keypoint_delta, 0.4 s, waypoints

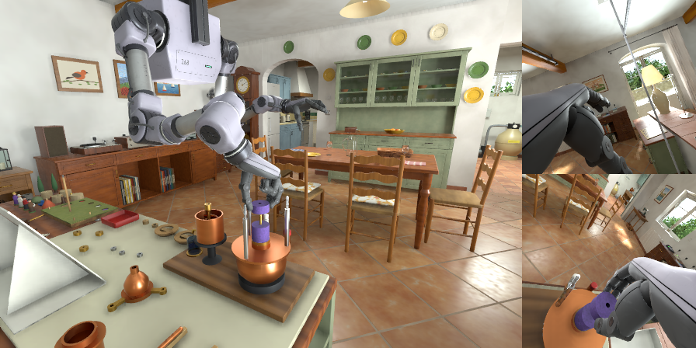R -4 224 590, 0 100 0, 88 0 48, 38, tips 15 18 124, 23 71 125, 5 71 125, -12 43 56, -28 40 51. L 209 41 1068, 42 71 -57, -71 65 28, 96, tips 15 12 123, 26 -105 124, 5 -106 125, -16 -106 122, -40 -102 103. Base. Camera 467, 0 25 97, 100 1 0

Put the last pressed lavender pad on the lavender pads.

R501506501511500506486501492t501511498i500495499m500494498r500499500l500500500 B500500500
